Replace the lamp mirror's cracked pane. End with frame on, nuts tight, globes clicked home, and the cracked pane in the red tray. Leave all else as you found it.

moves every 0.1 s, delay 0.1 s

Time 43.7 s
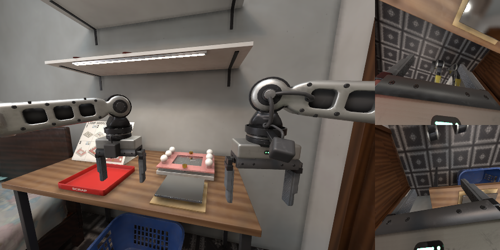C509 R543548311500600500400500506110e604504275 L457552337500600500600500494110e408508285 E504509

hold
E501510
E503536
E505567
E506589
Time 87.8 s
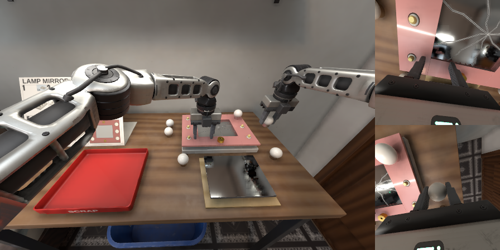C535 R596580369499599516600500503039e602519289 L522587354500600500600500504058e466520311 E506536

R502538501
R500531501
R500521501
R500511502
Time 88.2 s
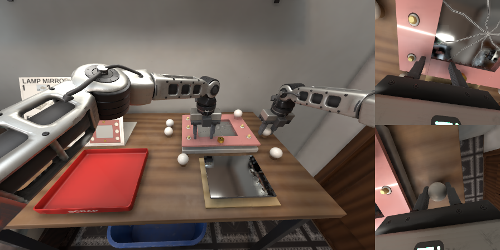C535 R597594369500599516600500503039e602526290 L522587354500600500600500504058e466520310 E506536

hold
hold
hold
R500502501500500500523
hold
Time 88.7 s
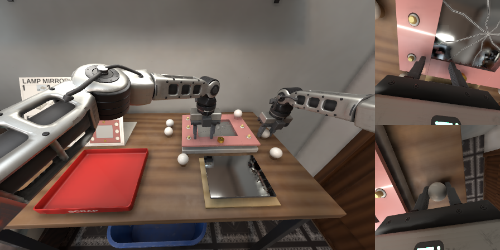C535 R597596369500599516600500503039e602527290 L522587354500600500600500504058e466520311 E506536

hold
hold
R501495501
R501483501
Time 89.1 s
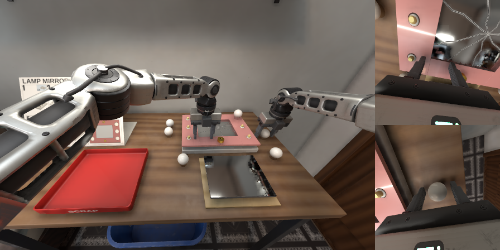C535 R597597369500599516600500503062e602527290 L522587354500600500600500504058e466520311 E506536

R500469502
R500459501
R496457505501500500500
R489462512504500500500
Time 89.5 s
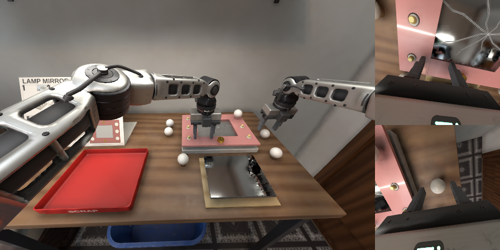C535 R597584369500599517600500503062e603521289 L522587354500600500600500504058e466520311 E506536

R479474522508500501500
R471487531512500501500
R465496537515500500500
R462498540516500500500
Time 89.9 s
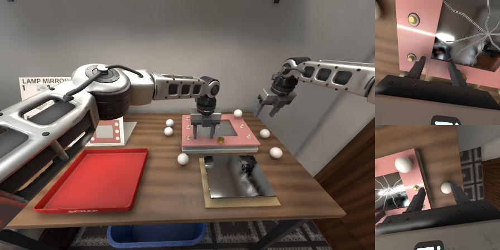C535 R589572377499596528600500503062e599516291 L522587354500600500600500504058e466520311 E506536

R464501538515500501500
R468506534514500501500
R476516526511500500500
R487529515506500500500
